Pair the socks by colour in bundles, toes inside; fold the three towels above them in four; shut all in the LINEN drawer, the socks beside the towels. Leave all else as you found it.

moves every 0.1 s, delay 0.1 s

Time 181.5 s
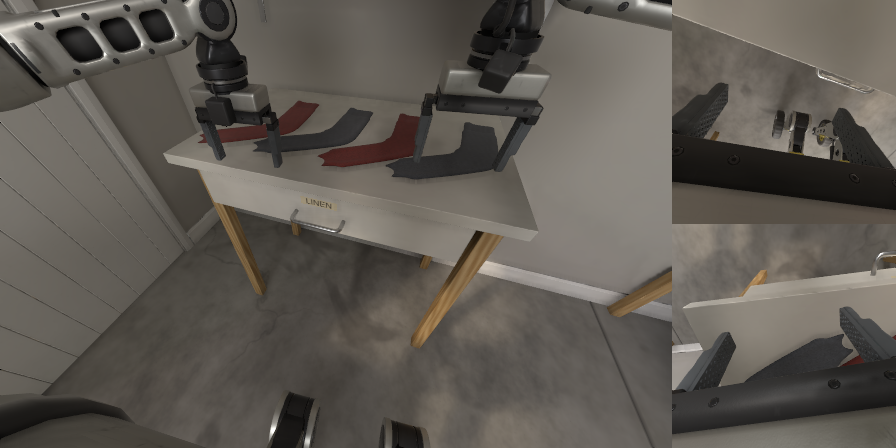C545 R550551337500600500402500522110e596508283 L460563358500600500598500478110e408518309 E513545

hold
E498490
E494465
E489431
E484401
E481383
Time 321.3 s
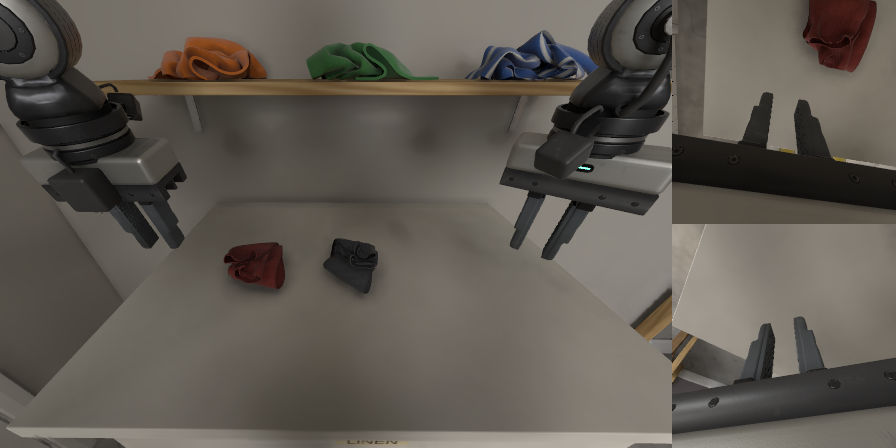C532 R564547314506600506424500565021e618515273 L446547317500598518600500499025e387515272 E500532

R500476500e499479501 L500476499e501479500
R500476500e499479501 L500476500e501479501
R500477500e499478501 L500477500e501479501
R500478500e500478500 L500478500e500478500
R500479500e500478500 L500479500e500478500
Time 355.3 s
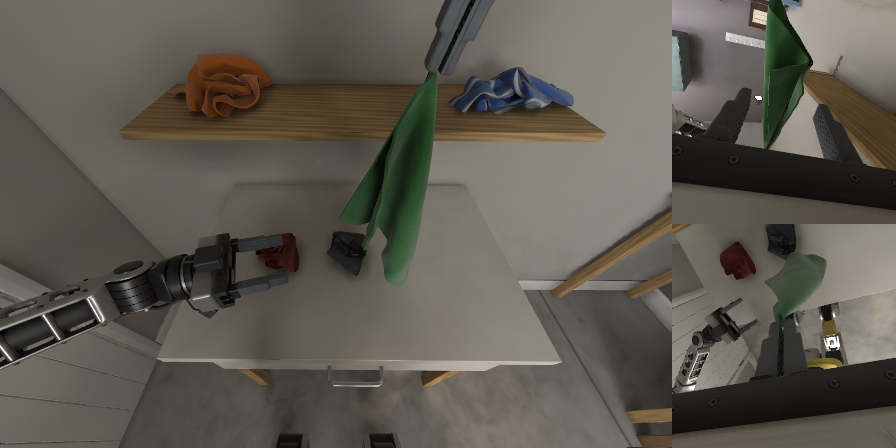C549 R527520319482598508598519490002e595478275 L481586310597503525475500597067e380562247 E500549

hold
hold
hold
hold
hold
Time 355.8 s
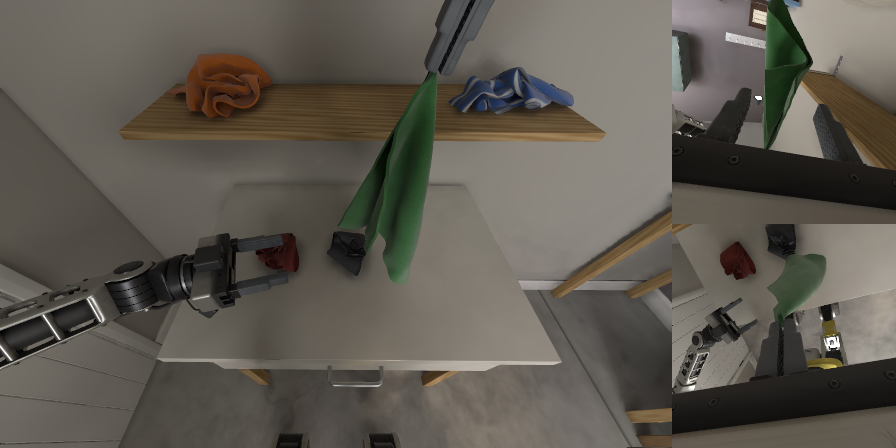C549 R527520319482598508598519490002e595478275 L481586310597503525475500597067e380562247 E500549

hold
hold
hold
hold
hold
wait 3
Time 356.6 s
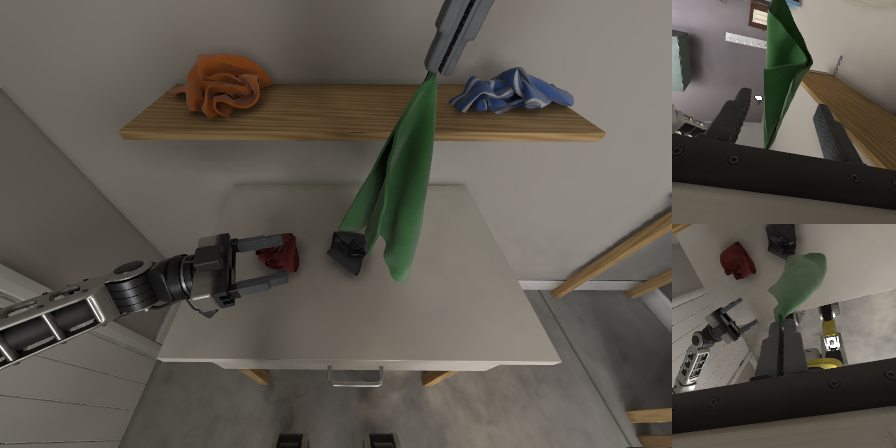C549 R527520319482598508598519490002e595478275 L481586310597503525475500597067e380562247 E500549

hold
hold
hold
hold
hold
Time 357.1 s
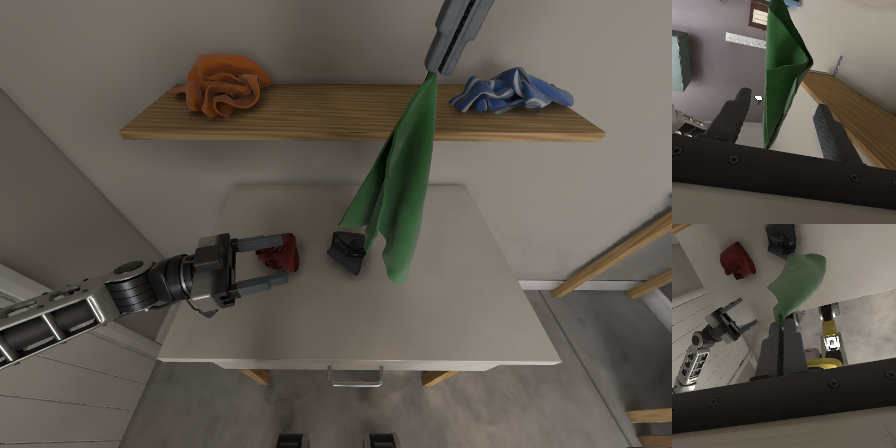C549 R527520319482598508598519490002e595478275 L481586310597503525475500597067e380562247 E500549

hold
hold
hold
hold
hold
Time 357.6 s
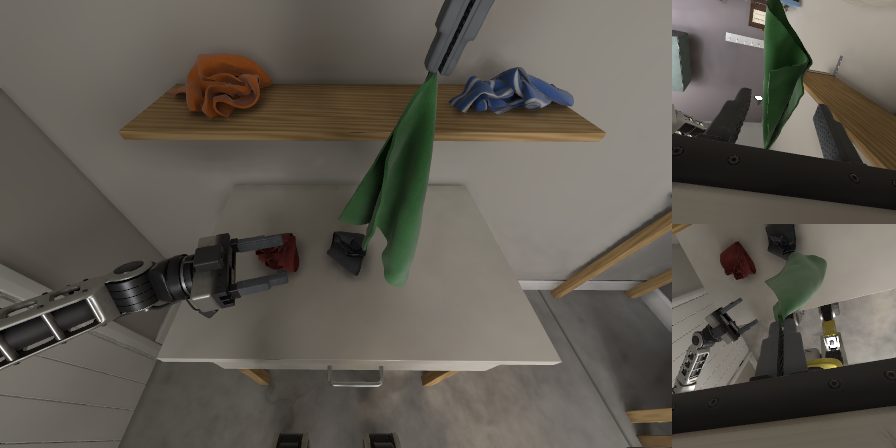C549 R527520319482598508598519490002e595478275 L481586309597503525475500597067e380562247 E500549

hold
hold
hold
hold
hold
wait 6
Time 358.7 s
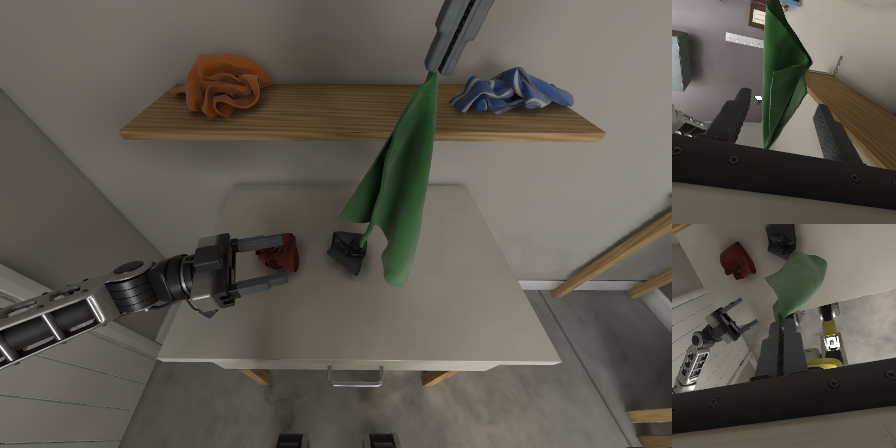C549 R527520319482598508598519490002e595478275 L481586310597503525475500597067e380562247 E500549

hold
hold
hold
hold
hold
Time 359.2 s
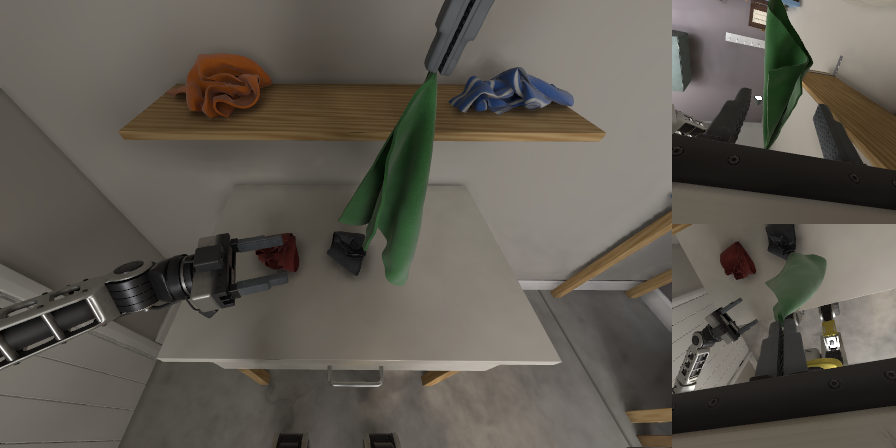C549 R527520319482598508598519490002e595478275 L481586310597503525475500597067e380562247 E500549

hold
hold
hold
hold
hold
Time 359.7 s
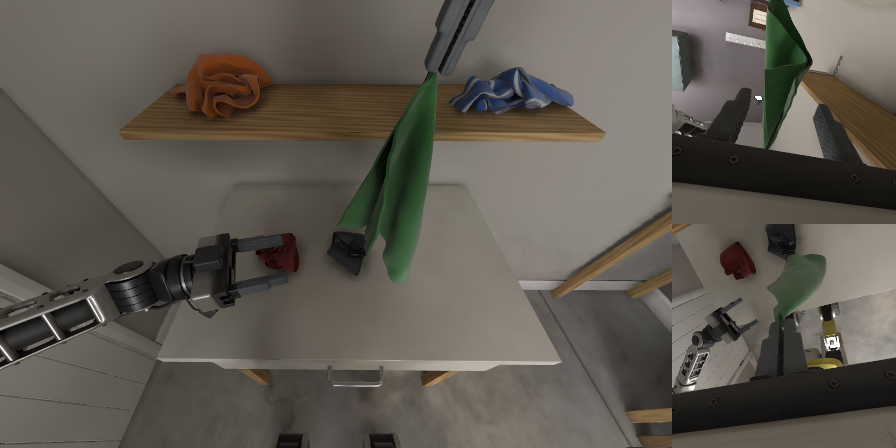C549 R527520319482598508598519490002e595478275 L481586310597503525475500597067e380562247 E500549

hold
hold
hold
hold
hold
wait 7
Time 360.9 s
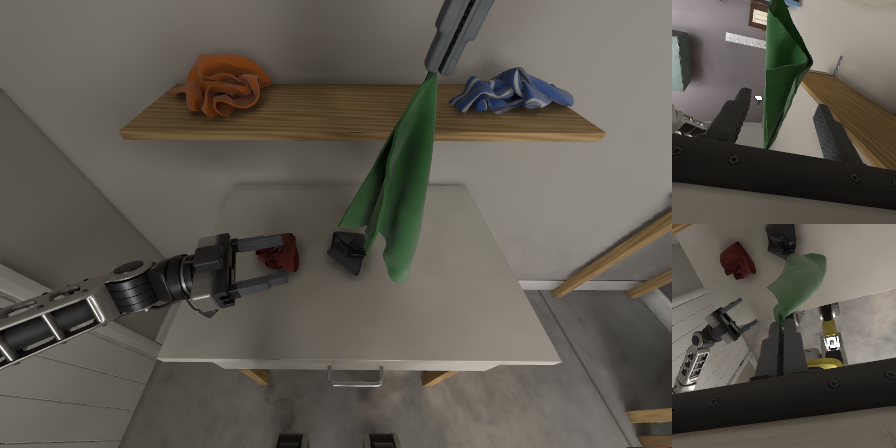C549 R527520319482598508598519490002e595478275 L481586310597503525475500597067e380562247 E500549

hold
hold
hold
hold
hold
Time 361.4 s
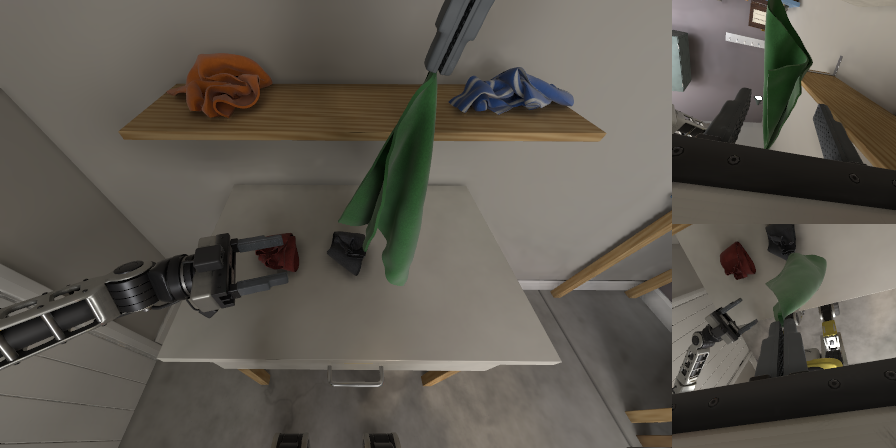C549 R527520319482598508598519490002e595478275 L481586310597503525475500597067e380562247 E500549

hold
hold
hold
hold
hold
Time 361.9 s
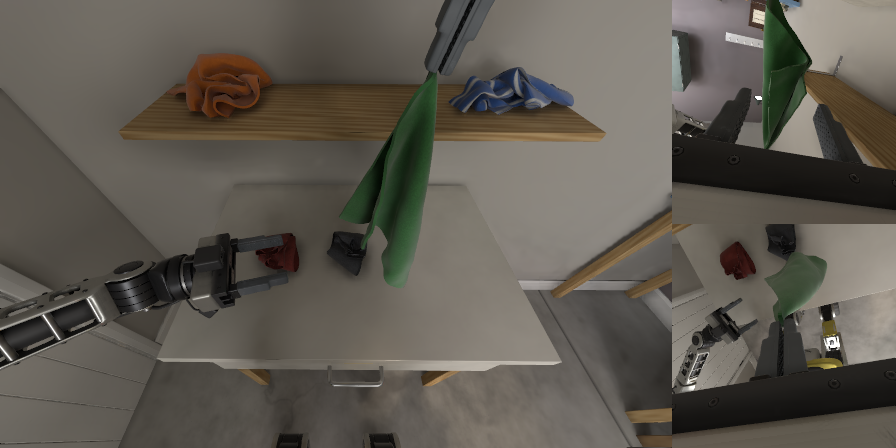C549 R527520319482598508598519490002e595478275 L481586310597503525475500597067e380562247 E500549

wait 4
L507496508500502501480e505507508
L514492517500504502500e509512518
L516490520499504502500e511511523
L515491519499504502500e512510523
L515491519500505502500e513509523
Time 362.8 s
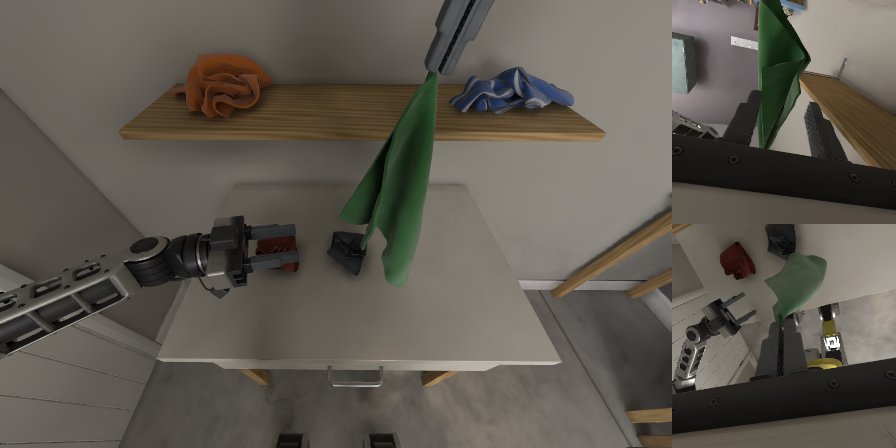C549 R527520319482598508598519490002e595478274 L487582316598506520480500598047e383566253 E500549

L515491519500505502500e514508524
L516491519500504502500
L516491518500504502500
L516495512
L517500505
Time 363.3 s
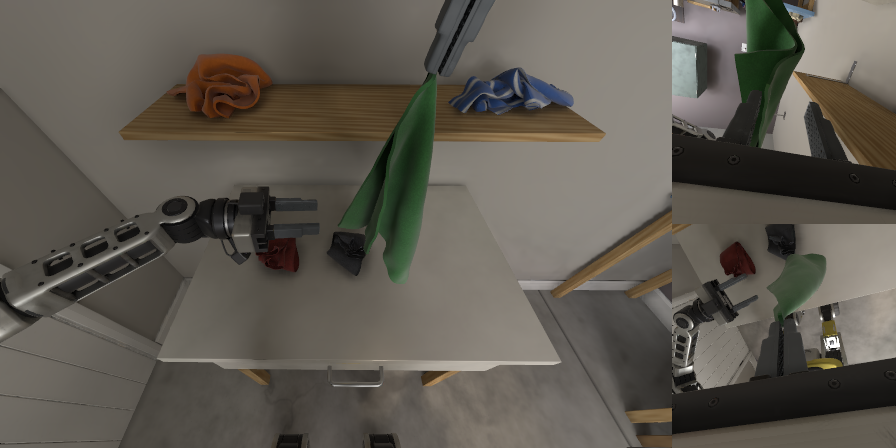C549 R527520319482598508598519490002e595478274 L496578327599509511489500599047e391569267 E500549

L518501502
L518501502
L518501503
L518502503
L519502502
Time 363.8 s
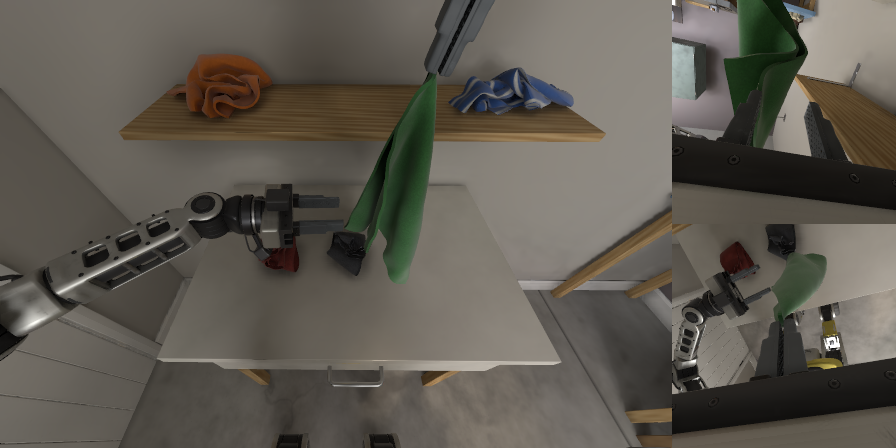C549 R527520319482598508598519490002e595478275 L506579328599509511489500599047e397572274 E500549

L517501502
L510500501
L503500500
hold
hold
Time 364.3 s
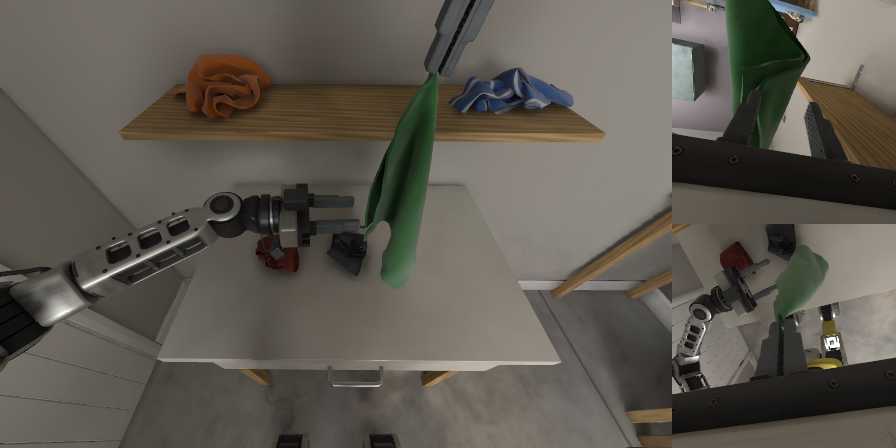C549 R527520319482598508598519490002e595478275 L512579329599509511489500599047e401573277 E500549

hold
hold
hold
hold
L500500500500500500493
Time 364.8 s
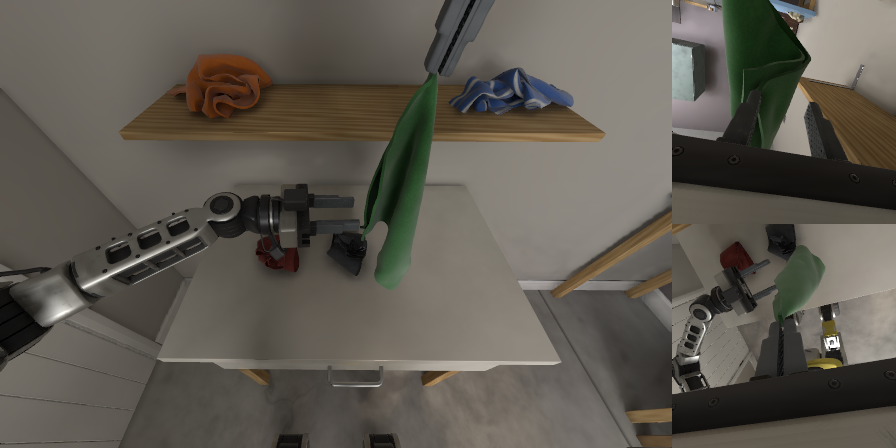C549 R527520319482598508598519490002e595478275 L512579329599509511489500599047e401573277 E500549

hold
L500500500500500500493
hold
L500500500500500500493
hold
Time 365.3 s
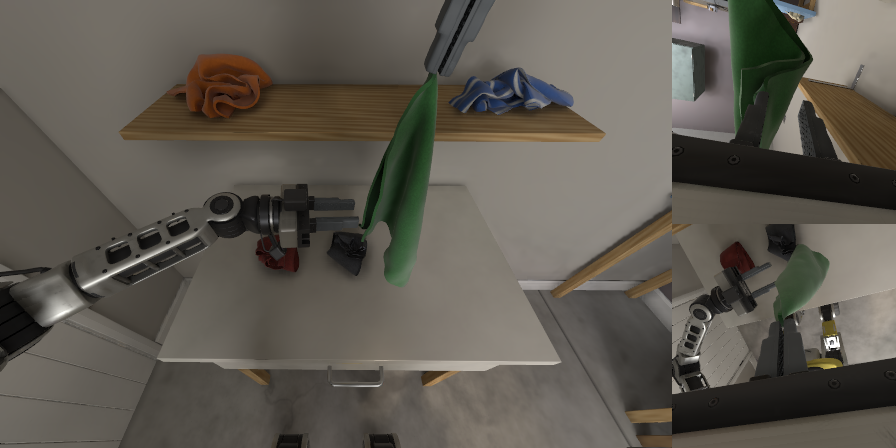C549 R527520319482598508598519490002e595478275 L512579329599509511489500599026e401573277 E500549

L500500500500500500493
hold
L500500500500500500493
hold
L500500500500500500496
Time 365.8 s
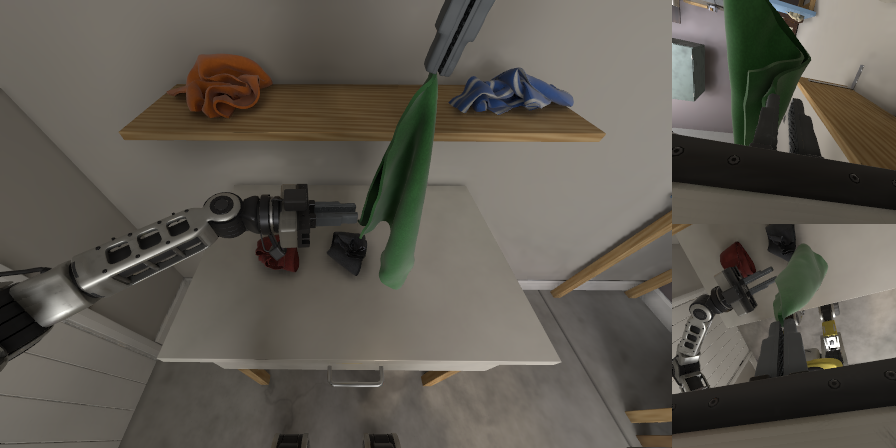C549 R527520319482598508598519490002e595478275 L512579329599509511489500599012e401573277 E500549

hold
L500500500500500500497
hold
hold
hold
hold
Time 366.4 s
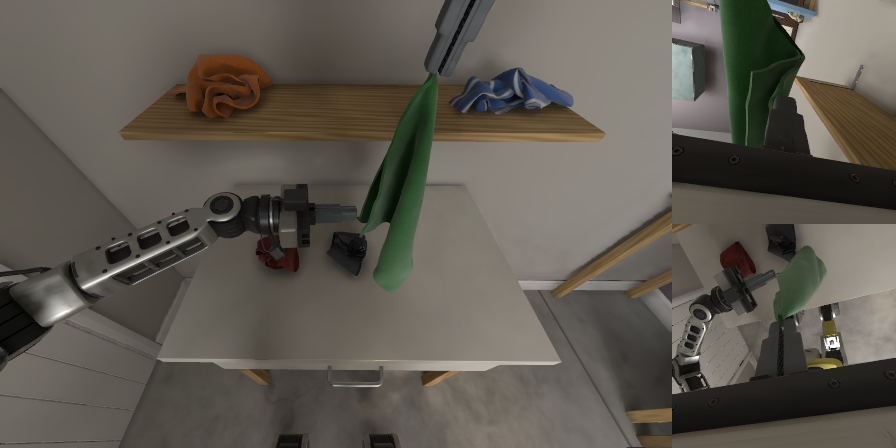C549 R527520319482598508598519490002e595478275 L512579329599509511489500599000e401573277 E500549

hold
hold
hold
hold
hold
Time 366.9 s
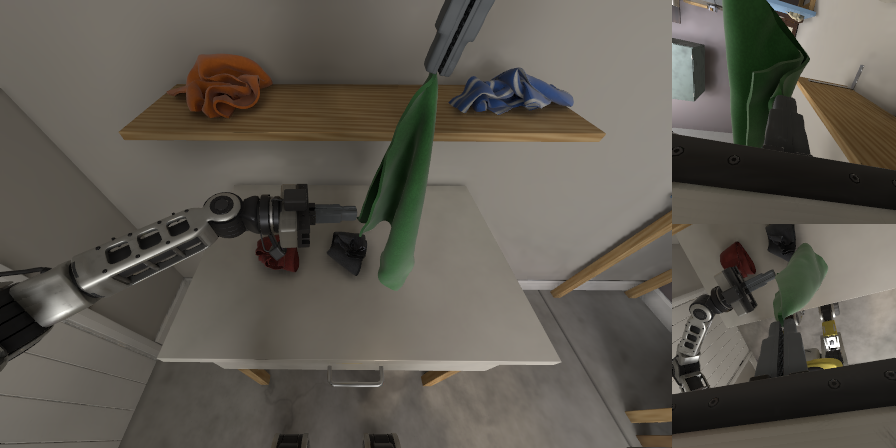C549 R527520319482598508598519490002e595478275 L512579329599509511489500599000e401573277 E500549

hold
hold
hold
hold
hold
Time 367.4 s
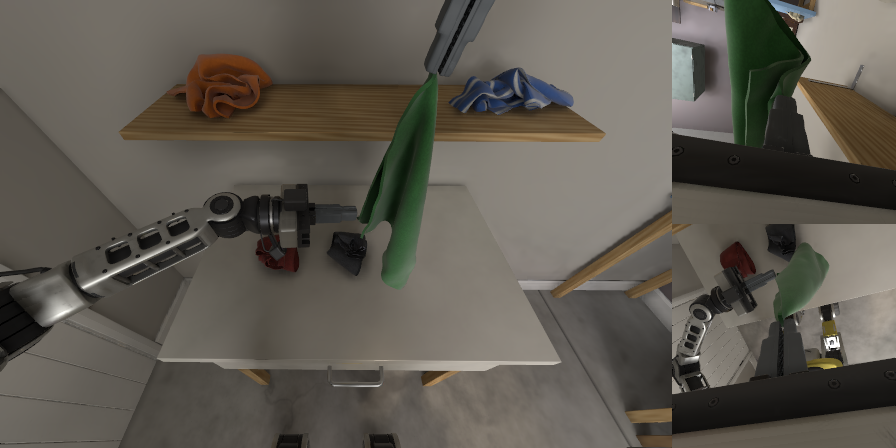C549 R527520319482598508598519490002e595478275 L512579329599509511489500599000e401573277 E500549

hold
hold
hold
hold
hold
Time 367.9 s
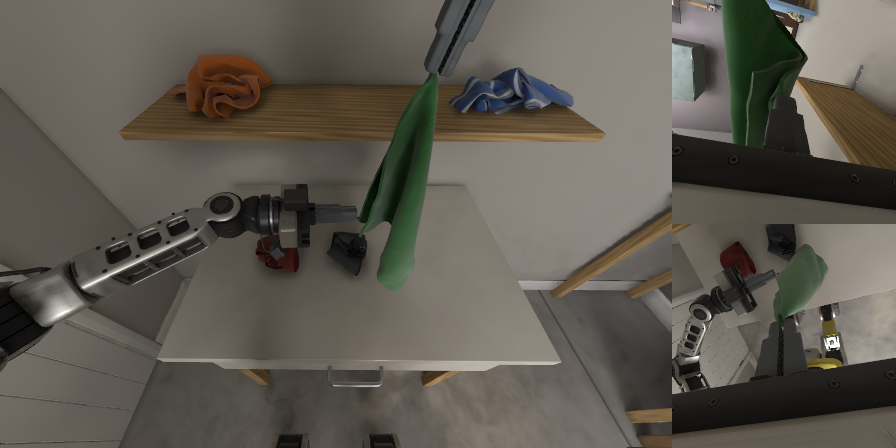C549 R527520319482598508598519490002e595478275 L512579329599509511489500599000e401573277 E500549

hold
hold
hold
hold
L496500498500498499540
L492501495500496499540
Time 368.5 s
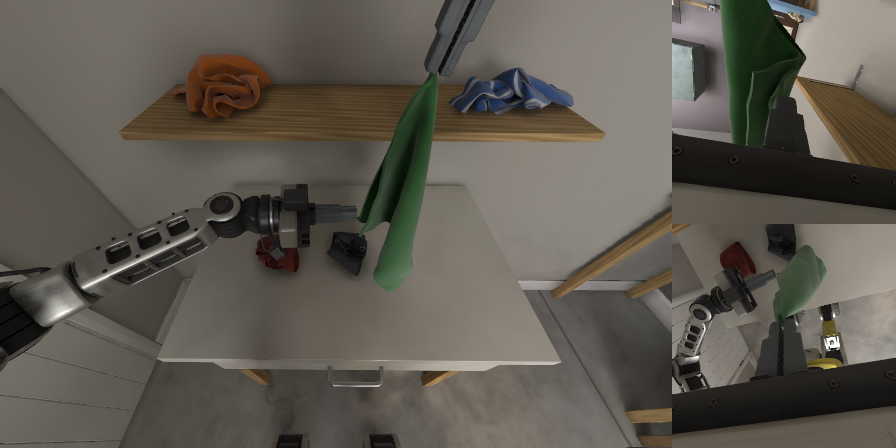C549 R527520319482598508598519490002e595478275 L512579329599509511489500599000e401573277 E500549

L490501494500495500540
L490501495500496500538
L490501495499496500500
L491501495499496500500
L494501497500497500500
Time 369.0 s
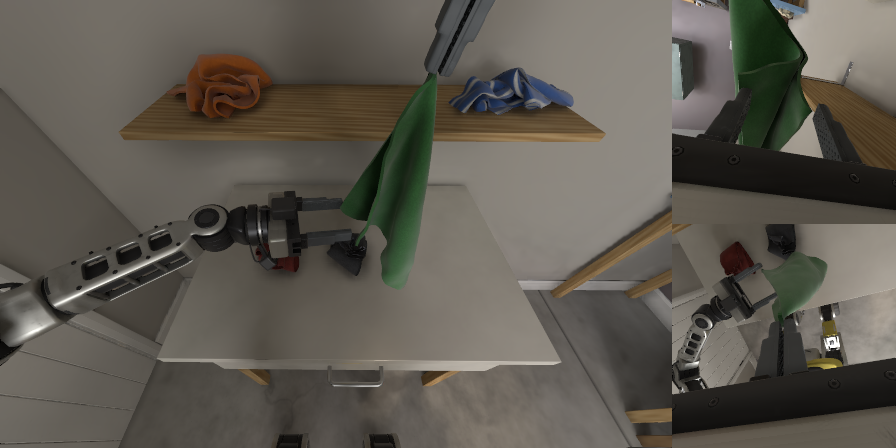C549 R527520319482598508598519490002e595478274 L507579326598509519481501598066e396572271 E500549

hold
L500500500
hold
hold
hold
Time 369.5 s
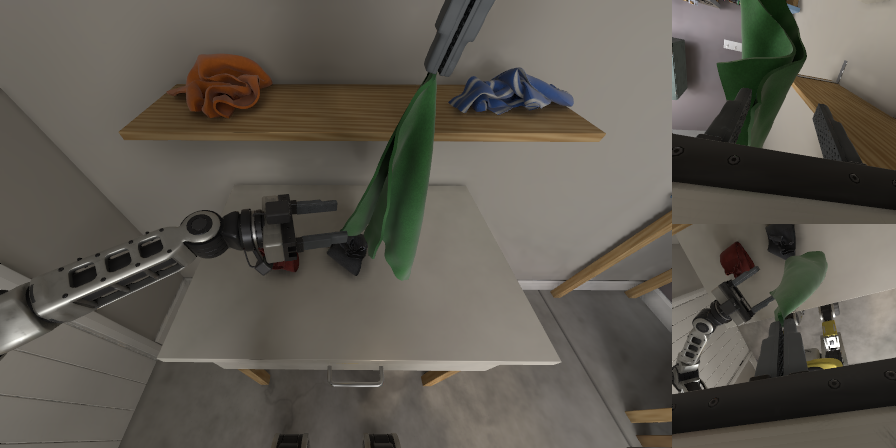C549 R527520319482598508598519490002e595478275 L505580325597509522478501598066e394572269 E500549

hold
hold
hold
hold
hold
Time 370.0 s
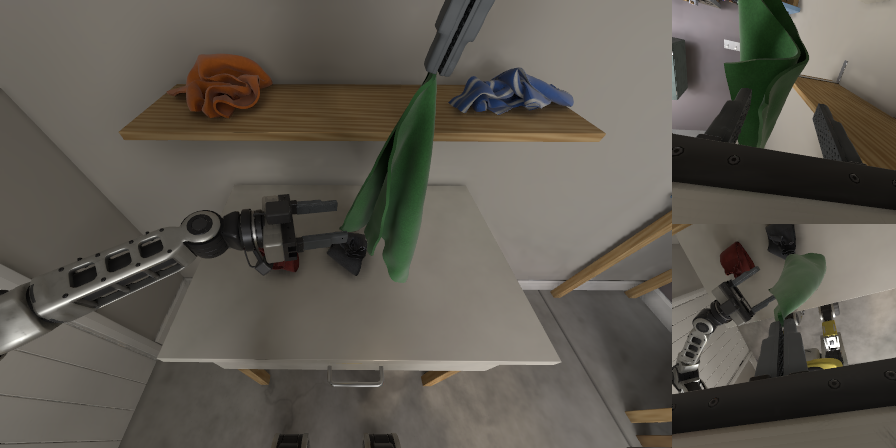C549 R527520319482598508598519490002e595478275 L505580325597509522478501598066e394572269 E500549

hold
hold
hold
hold
hold
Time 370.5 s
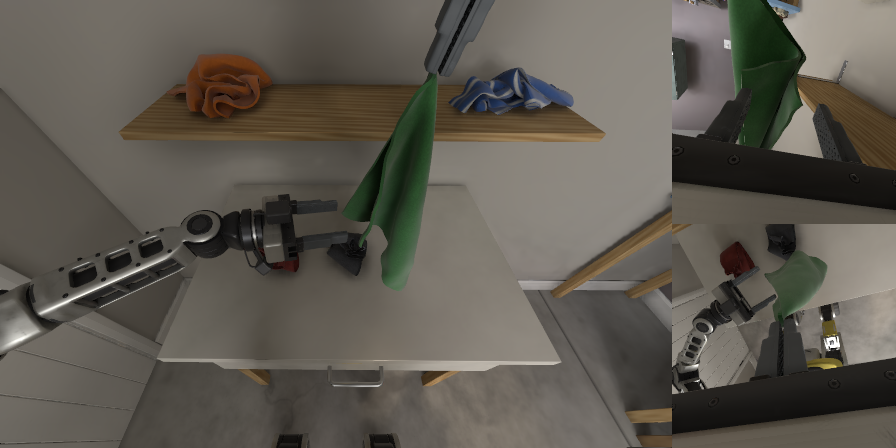C549 R527520319482598508598519490002e595478275 L505580325597509522478501598066e394572269 E500549

hold
hold
hold
hold
hold
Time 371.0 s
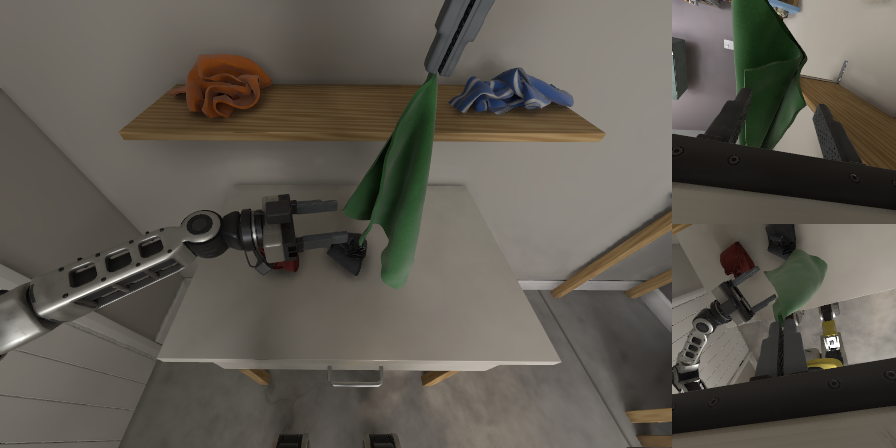C549 R527520319482598508598519490002e595478275 L505580325597509522478501598066e394572269 E500549

hold
hold
hold
hold
hold
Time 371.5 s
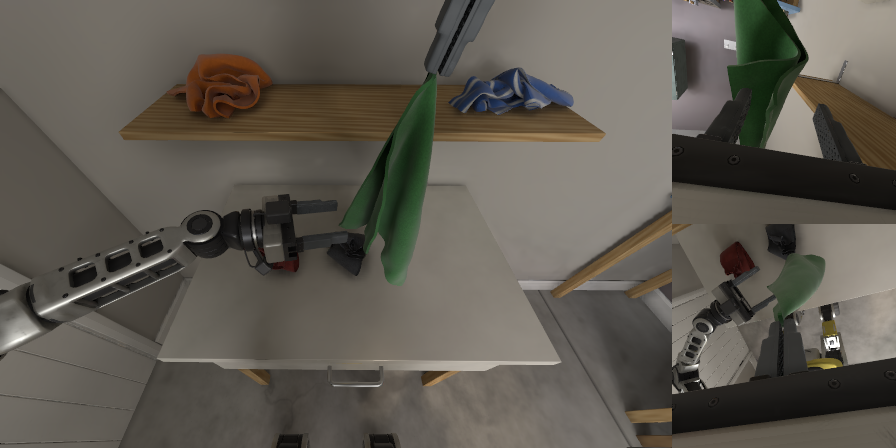C549 R527520319482598508598519490002e595478275 L505580325597509522478501598066e394572269 E500549

hold
hold
hold
hold
hold
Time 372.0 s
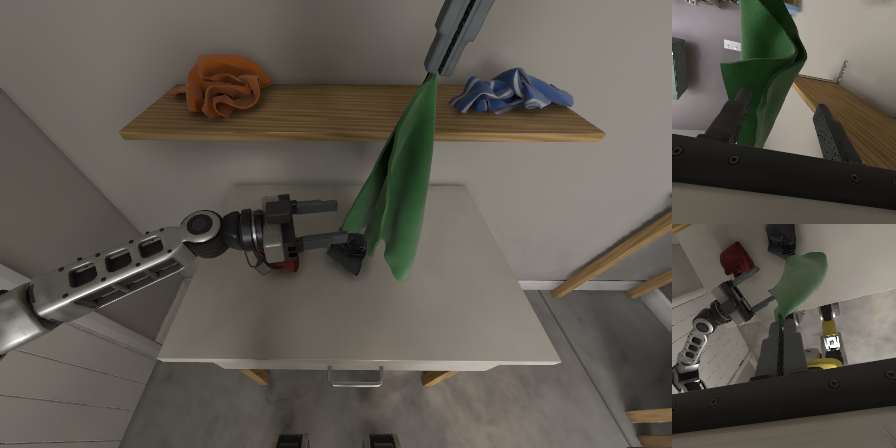C549 R527520319482598508598519490002e595478275 L505580325597509522478501598066e394572269 E500549

hold
hold
hold
hold
hold
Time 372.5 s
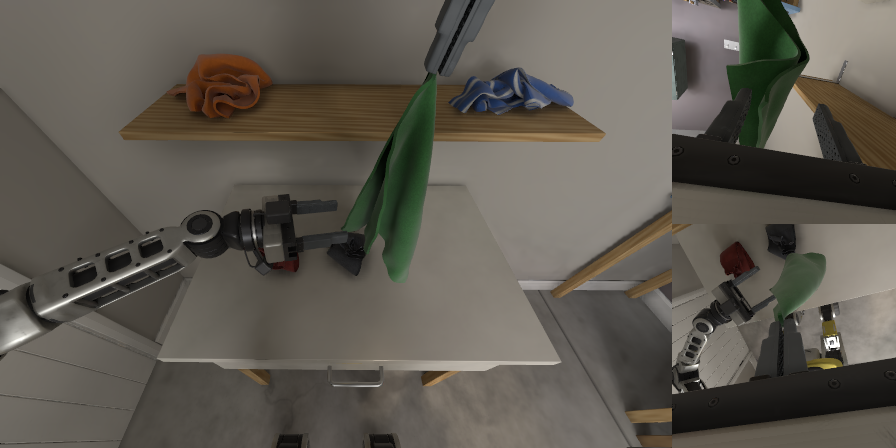C549 R527520319482598508598519490002e595478275 L505580325597509522478501598066e394572269 E500549

hold
hold
hold
hold
hold
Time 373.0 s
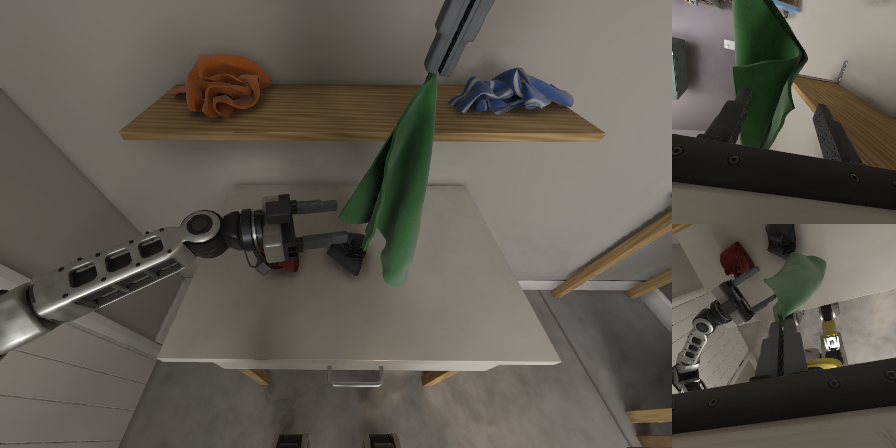C549 R527520319482598508598519490002e595478275 L505580325597509522478501598066e394572269 E500549

hold
hold
hold
hold
hold
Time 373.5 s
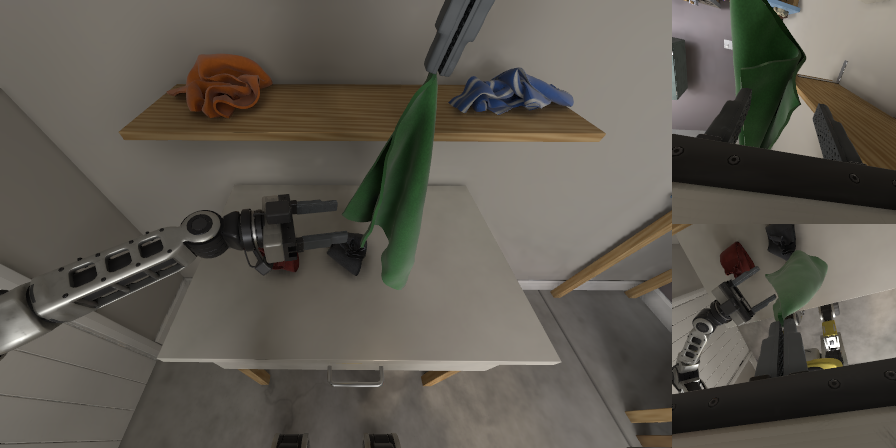C549 R527520319482598508598519490002e595478275 L505580325597509522478501598066e394572269 E500549

hold
hold
hold
hold
hold
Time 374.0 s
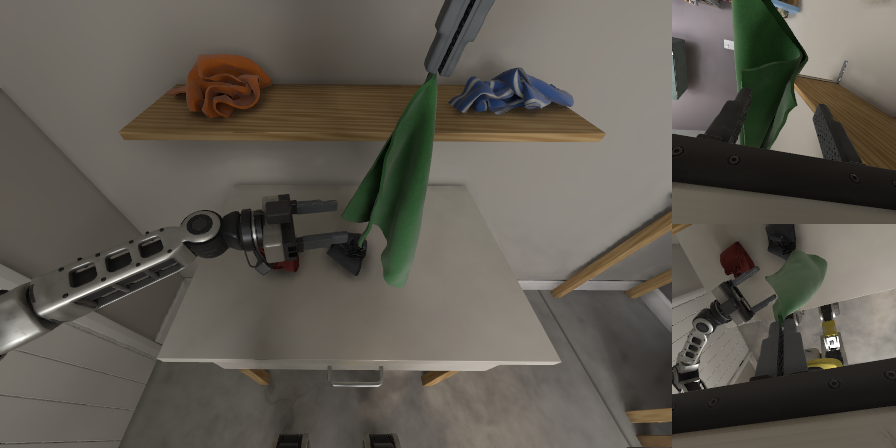C549 R527520319482598508598519490002e595478275 L505580325597509522478501598066e394572269 E500549

hold
hold
hold
hold
hold
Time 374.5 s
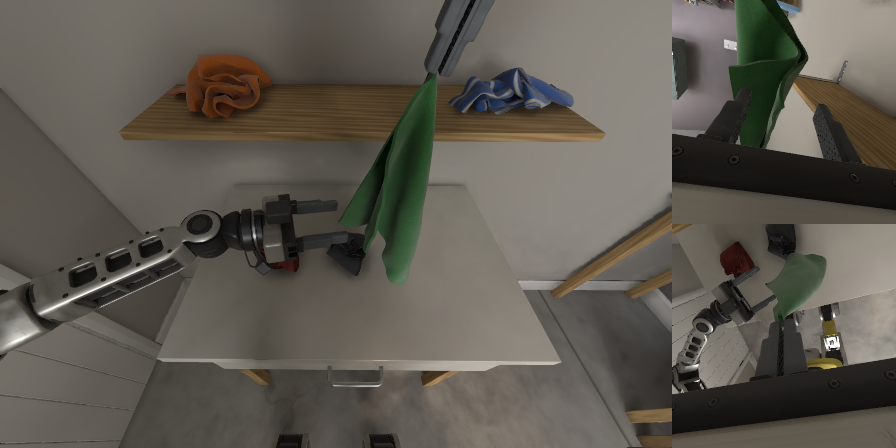C549 R527520319482598508598519490002e595478275 L505580325597509522478501598066e394572269 E500549

hold
hold
hold
hold
hold
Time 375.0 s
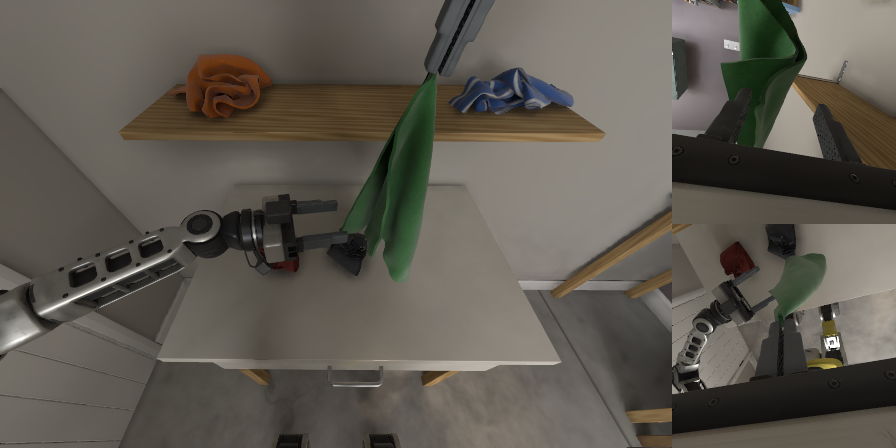C549 R527520319482598508598519490002e595478275 L505580325597509522478501598066e394572269 E500549

hold
hold
hold
hold
hold
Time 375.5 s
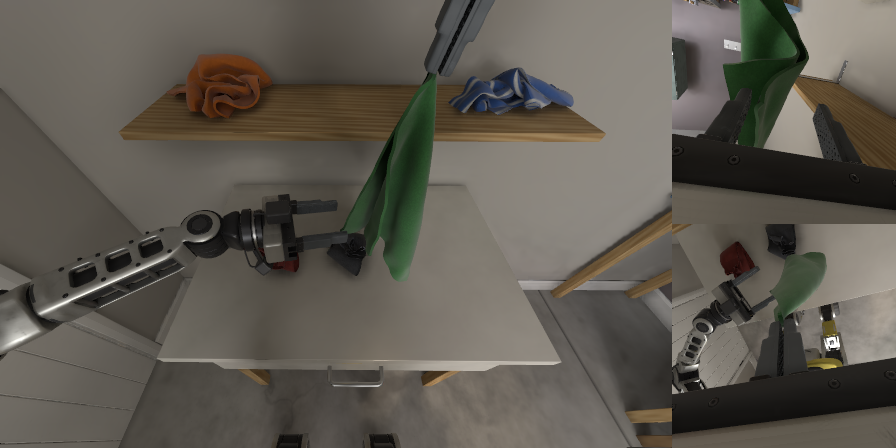C549 R527520319482598508598519490002e595478275 L505580325597509522478501598066e394572269 E500549

hold
hold
hold
hold
hold
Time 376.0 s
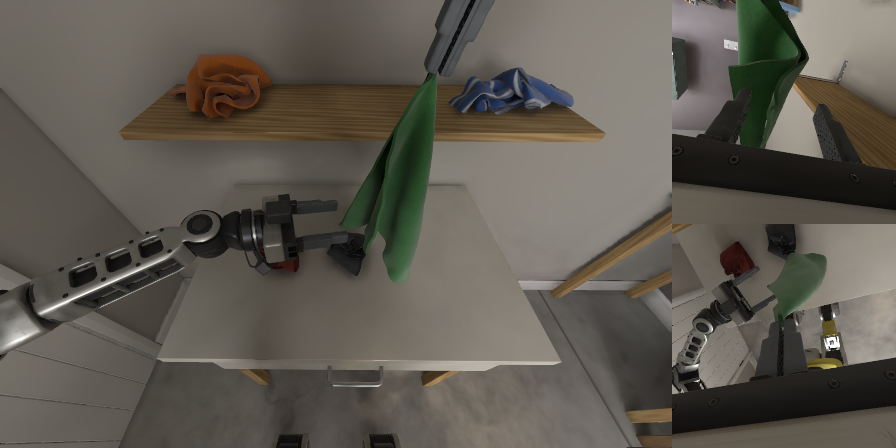C549 R527520319482598508598519490002e595478275 L505580325597509522478501598066e394572269 E500549

L501500500500501500505
L504500500500502500500
L508500500500502500500
L510501499500503500500
L510501499501503500500
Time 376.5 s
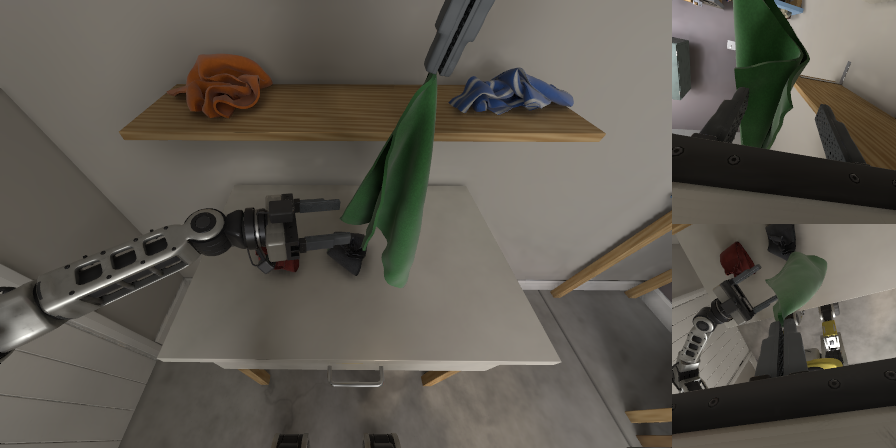C549 R527520319482598508598519490002e595478275 L507580325598509519480501598071e396572271 E500549

L510501499501503500500
L510500499500503500500
L506500500
hold
hold
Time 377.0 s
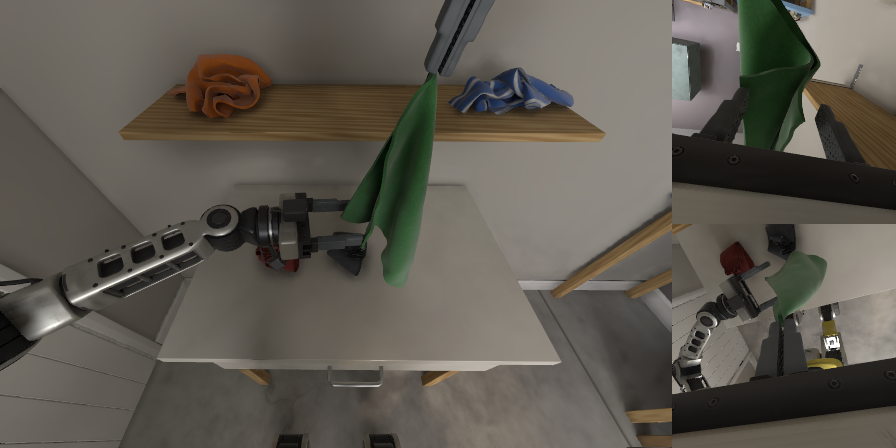C549 R527520319482598508598519490002e595478274 L512580325599508514486500599071e399574274 E500549

hold
hold
hold
hold
L500500500500500500460
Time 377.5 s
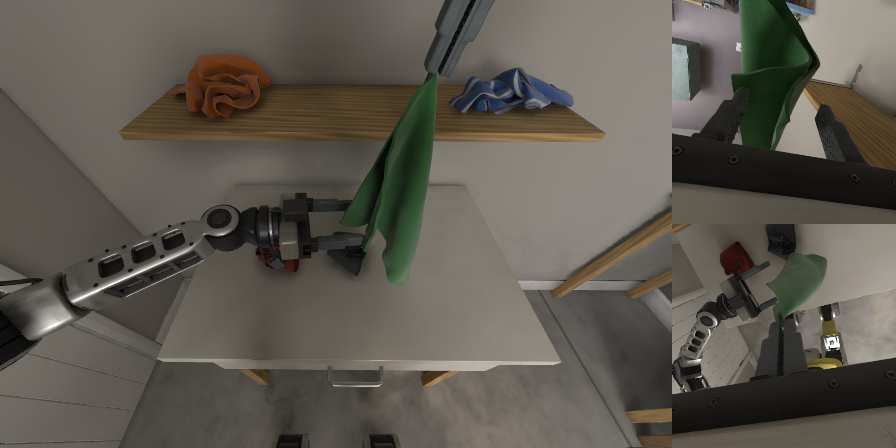C549 R527520319482598508598519490002e595478275 L512580325599508514485500599071e399574274 E500549

L500500500500500500460
L500500500500500500460
L500500500500500500469
hold
hold
